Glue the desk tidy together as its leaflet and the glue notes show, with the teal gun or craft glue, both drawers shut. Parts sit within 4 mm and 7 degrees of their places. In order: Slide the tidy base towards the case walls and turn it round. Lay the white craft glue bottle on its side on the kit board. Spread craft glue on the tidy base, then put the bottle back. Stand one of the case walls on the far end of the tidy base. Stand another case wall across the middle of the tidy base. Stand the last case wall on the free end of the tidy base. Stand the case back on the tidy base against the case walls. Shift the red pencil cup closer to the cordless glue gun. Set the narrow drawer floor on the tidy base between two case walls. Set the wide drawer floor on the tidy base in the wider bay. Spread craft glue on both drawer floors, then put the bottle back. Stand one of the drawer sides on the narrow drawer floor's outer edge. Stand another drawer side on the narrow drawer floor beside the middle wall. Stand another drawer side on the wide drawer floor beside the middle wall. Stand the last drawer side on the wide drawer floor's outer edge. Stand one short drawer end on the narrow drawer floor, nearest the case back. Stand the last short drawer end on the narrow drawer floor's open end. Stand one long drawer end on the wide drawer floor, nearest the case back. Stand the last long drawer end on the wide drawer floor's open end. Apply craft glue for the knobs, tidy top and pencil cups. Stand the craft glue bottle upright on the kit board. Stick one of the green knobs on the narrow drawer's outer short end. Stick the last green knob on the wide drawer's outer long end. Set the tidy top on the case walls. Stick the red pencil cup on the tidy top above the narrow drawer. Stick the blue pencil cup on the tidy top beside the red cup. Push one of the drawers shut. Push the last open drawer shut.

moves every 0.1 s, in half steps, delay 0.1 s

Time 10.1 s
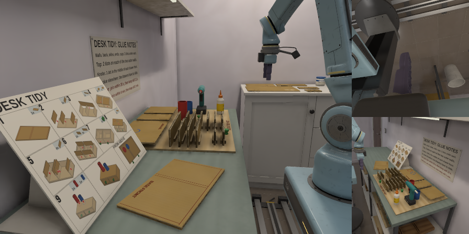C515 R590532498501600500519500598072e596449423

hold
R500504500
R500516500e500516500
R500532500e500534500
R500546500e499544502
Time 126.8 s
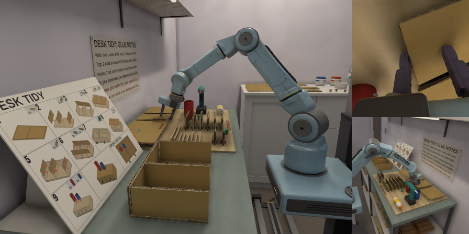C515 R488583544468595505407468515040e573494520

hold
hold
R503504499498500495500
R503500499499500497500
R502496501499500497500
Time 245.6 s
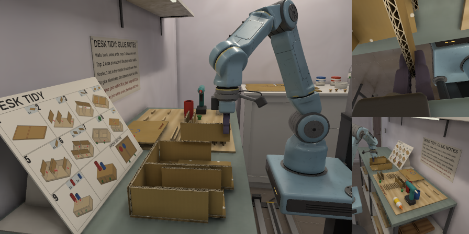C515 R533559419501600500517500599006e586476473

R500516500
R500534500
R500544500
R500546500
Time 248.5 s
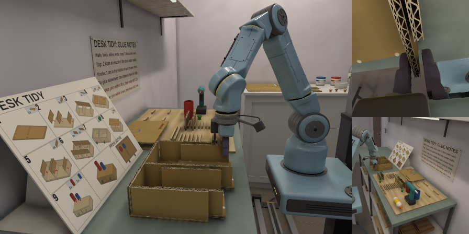C515 R533575420501600500517500599015e578480472

R502458505498494499500e520490513
R503468515500488500500
R503478524500478500500
R506488532500470500500
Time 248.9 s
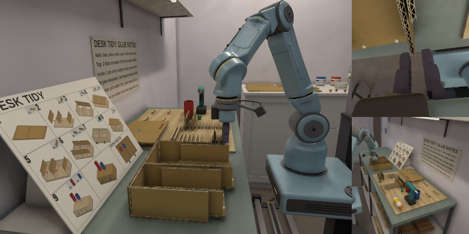C515 R533566421500600499511501599015e584477474

R507492539500466500500
R508494542500464500500
R507496544500462500500
R508498545500462500500
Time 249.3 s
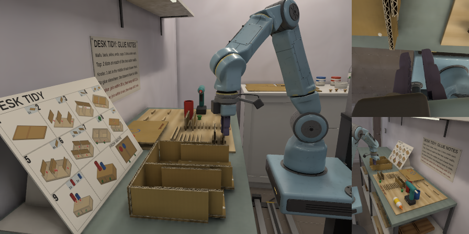C515 R535563431500600499483501598015e591474478

R508498542500464500500
R508498542501464498500
R508500545500462500500
R508502545500462500500
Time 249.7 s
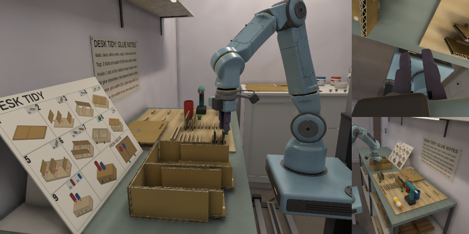C515 R536563439501600499459501591015e596473480

R508500542500462500500e525496508
R508502542500462500500
R508502545500464500500
R508502542502464501500
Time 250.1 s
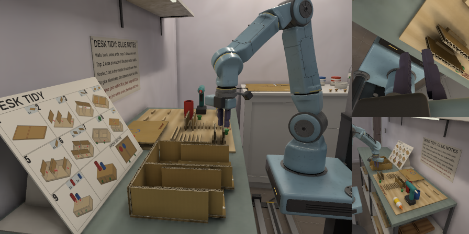C515 R538563449500600499435501576015e602472481

R507504544500462500500
R509504543500462500500
R508504545500462500500
R508502542500464500500
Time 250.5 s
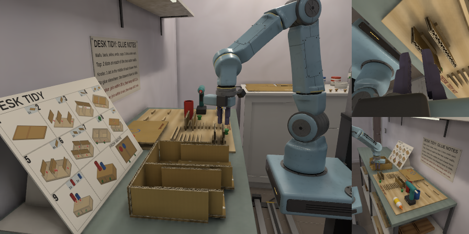C515 R540564458500600499416501554015e608471479

R508504542500464500500
R508504540500464500500
R506504537500468500500
R503502529500476500500
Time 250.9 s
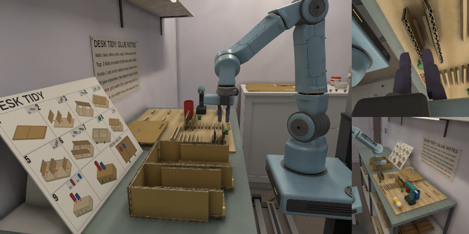C515 R542564468500600499404500529015e611470476

R503502520502484501500
R502502510502492501500
hold
hold
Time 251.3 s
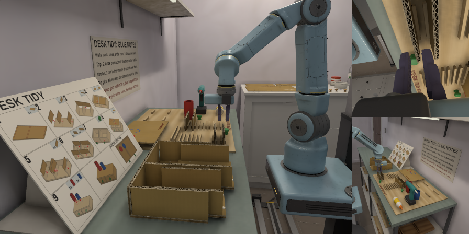C515 R542565472500600499401500516015e612470475

R500516500
R500534500
R499544502e466506552
R500546500500498500500
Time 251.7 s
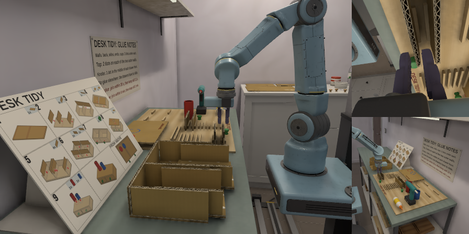C515 R542569472500600499401500516015e610471479

R496538503
R494526499
R494514499
hold
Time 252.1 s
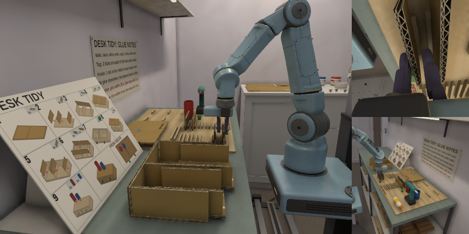C515 R542577472500600499401500516015e602473489

hold
R500500500500500500485
hold
hold
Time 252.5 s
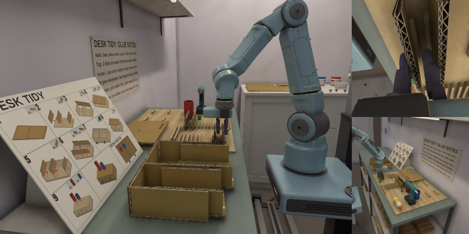C515 R541577472500600499401500516015e601473489

hold
hold
hold
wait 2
R500478500
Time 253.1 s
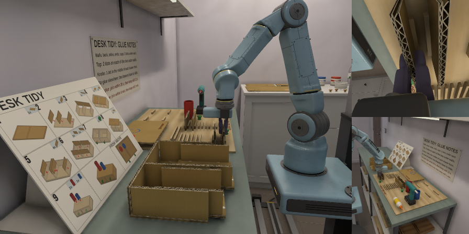C515 R541578472500600499401500516006e601473489

R500456500
R499444493
R497446480
R491452452
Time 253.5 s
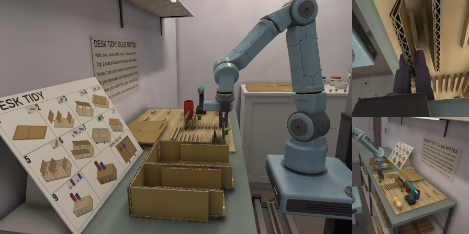C515 R541570472499600499401500516006e607471483

R483460428
R474470410
R469478403
R463486407e415522542
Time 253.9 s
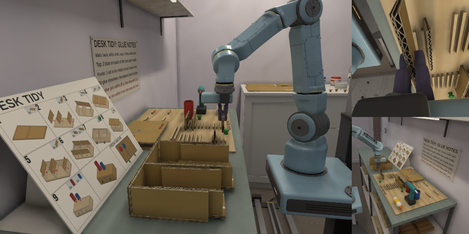C515 R538560457500600499401500516006e606471481

R462490413e410526526
R455490412
R451492407
R447494410500498500500
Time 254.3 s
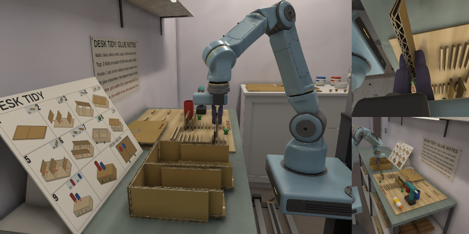C515 R529558437501600499401501516006e587476486

R445496411
R440496411
R439498413
R437500413
